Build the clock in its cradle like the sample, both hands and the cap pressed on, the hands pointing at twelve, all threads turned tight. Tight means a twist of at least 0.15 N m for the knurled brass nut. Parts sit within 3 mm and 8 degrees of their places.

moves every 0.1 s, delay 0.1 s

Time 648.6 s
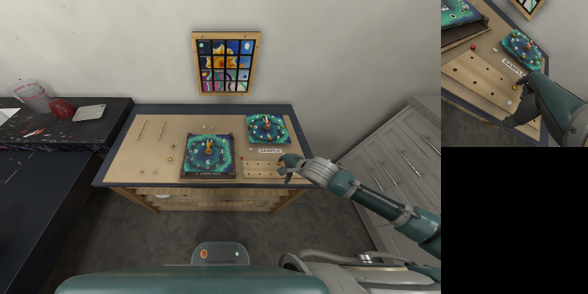C554 R567652329500600500496500600059t515497625i515599625m506544574r490540566l479539559e618582241 E500554

R475496515500482500500t500510488i500488488
R472495517501479500500t501511485i501486483
R468495519501476500500t501510488i501489486
R465494522500474500500t501512494i501490494
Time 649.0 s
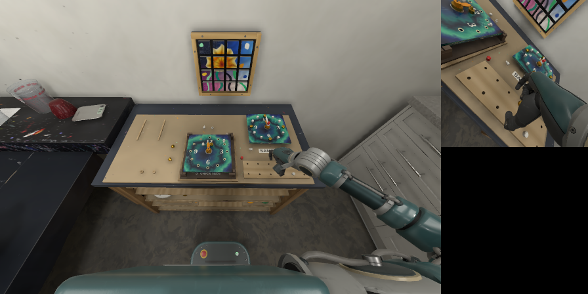C554 R556650336500600500468500595031t516515610i516579611m506544574r490540566l479539559e614590250 E500554

R462494524500472500500t501509498i501491499
R460493525501471500500t500504499i500495500
R459493525501469500500i500497500
R458493526501469500500t500499500
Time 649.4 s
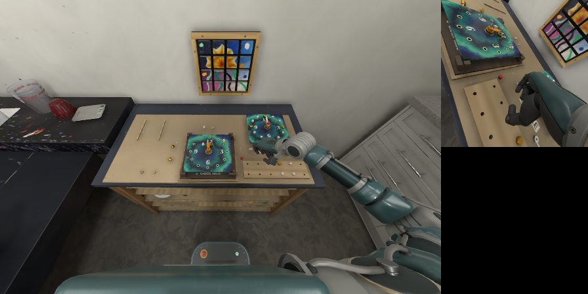C554 R540648346500600500433500574017t517524606i517569608m506544574r490540566l479539559e605597266 E500554

R458493526501469500500t500501500i500499500
R458493526501469500500t501500500i500498500
R461494524500470500500t501503499i501495498m500500498r500500498l500500499
R463494523500472500500t500501500i500499500m499500500r500500501l501500500
